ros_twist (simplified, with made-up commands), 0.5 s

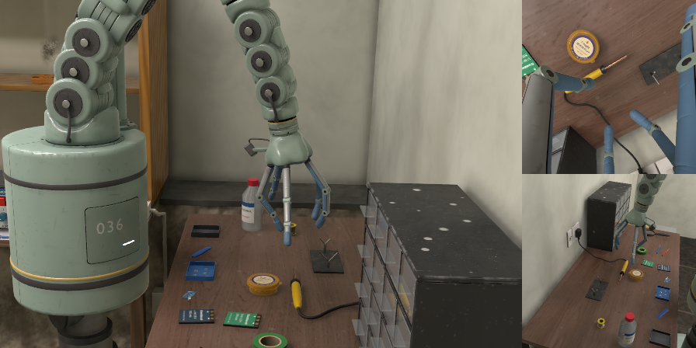R 370 301 157, 13 17 -98, 62 76 21, 68, tips 0 -43 191, 135 -44 169, 23 32 191, -23 32 191, -135 -44 169. Camera 1235 -693 626, -68 68 -27, 70 71 3

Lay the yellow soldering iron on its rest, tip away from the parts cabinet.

twist: {linear: {x: 0.051, y: -0.044, z: -0.094}, angular: {x: 0.04, y: -0.03, z: -0.16}}
gripper: {position: 0.072}
thumb: {thumb_x: 0.000, thumb_y: 0.000, thumb_z: 0.000}
index: {index_x: 0.002, index_y: -0.001, index_z: -0.002}
middle: {middle_x: 0.000, middle_y: 0.000, middle_z: 0.000}
ring: {ring_x: 0.000, ring_y: 0.000, ring_z: 0.000}
little: {little_x: -0.002, little_y: -0.001, little_z: -0.002}
